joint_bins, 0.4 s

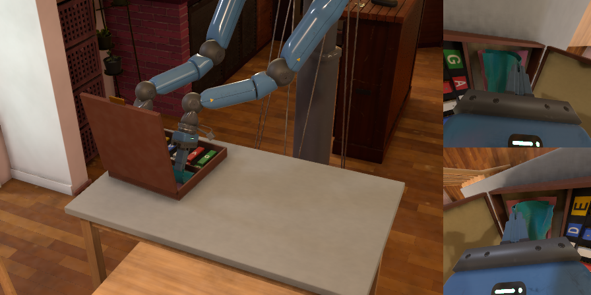R joints 3 23 63 10 -59 -111, 669 -214 853, 45 12 -88, -85 -22 -47, 2. L joints -31 27 56 -22 -65 -38, 619 -19 853, 45 12 -88, 86 22 47, 3. Torso joints 766. Base. Camera 1605 1211 1875, -60 -62 -52, -71 70 -2

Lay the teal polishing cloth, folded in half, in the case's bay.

126 151 66 138 176 118 0 133 150 64 107 176 151 15 128 128 128 128
